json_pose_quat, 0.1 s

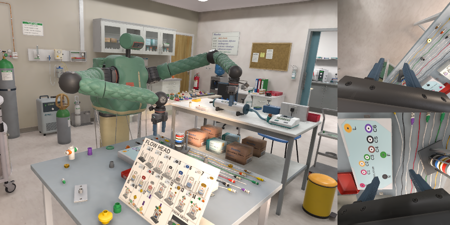R 663 -171 171, 0 1 -100, -23 97 1, 78. L 862 285 339, -1 0 -100, 38 -92 0, 50. Base. Camera 1727 -1134 642, -70 68 -23, 69 72 5
{"right": {"position": [0.663, -0.171, 0.171], "rotation": [0.003, -0.114, 0.994, 0.003], "gripper": 0.078}, "left": {"position": [0.862, 0.285, 0.339], "rotation": [0.001, -0.981, -0.194, 0.005], "gripper": 0.050}, "base": [0.000, 0.000, 0.000]}

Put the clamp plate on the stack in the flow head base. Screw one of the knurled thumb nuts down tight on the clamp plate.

{"right": {"position": [0.666, -0.238, 0.166], "rotation": [0.000, -0.075, 0.997, 0.000]}, "left": {"position": [0.889, 0.251, 0.291], "rotation": [0.001, -0.972, -0.237, -0.001]}}
